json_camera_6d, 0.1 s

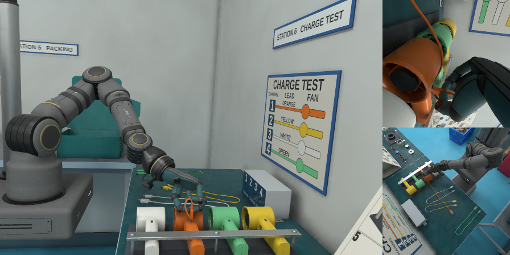R 5 191 660, 18 75 -63, 98 -11 14, 0, tips 14 29 90, 16 44 92, 6 37 53. Base. Camera 356, 5 -99 -14
{"arm": {"position": [0.005, 0.191, 0.660], "rotation": [-0.036, 0.646, 0.762, 0.984, -0.112, 0.141], "gripper": 0.000, "thumb": [0.014, 0.029, 0.090], "index": [0.016, 0.044, 0.092], "middle": [0.006, 0.037, 0.053]}, "base": [0.000, 0.000, 0.000]}

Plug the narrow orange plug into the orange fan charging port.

{"arm": {"position": [0.004, 0.194, 0.660], "rotation": [-0.037, 0.646, 0.762, 0.984, -0.111, 0.142], "gripper": 0.000, "thumb": [0.016, 0.039, 0.086], "index": [0.018, 0.035, 0.086], "middle": [0.006, 0.037, 0.053]}, "base": [0.000, 0.000, 0.000]}
